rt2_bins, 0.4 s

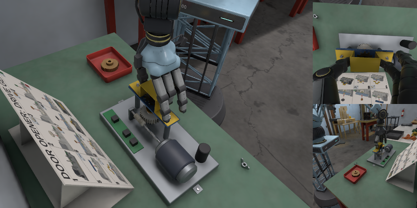R 718 82 174, 0 0 -100, 42 91 0, 72, tips 0 -49 176, 30 95 176, 0 47 178, -30 95 176. Camera 1167 286 676, -61 -26 -75, -46 89 7

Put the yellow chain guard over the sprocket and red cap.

0 128 128 126 128 128 127 159 128 125 129 128 128 128 128 133 130 128 128 128
